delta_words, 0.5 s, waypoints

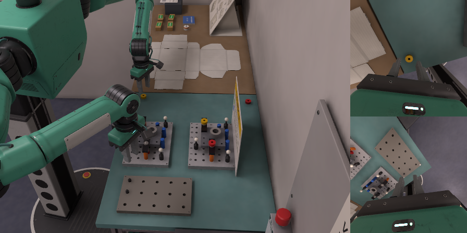R -156 781 719, 0 100 0, -56 0 -83, 26. L -171 963 1302, 0 100 0, -56 0 -83, 42. Camera 1886, -2 66 75, 100 3 0

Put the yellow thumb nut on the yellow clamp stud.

R away 1 tipaway 0 L left 10 down 15 away 1 tipaway 0
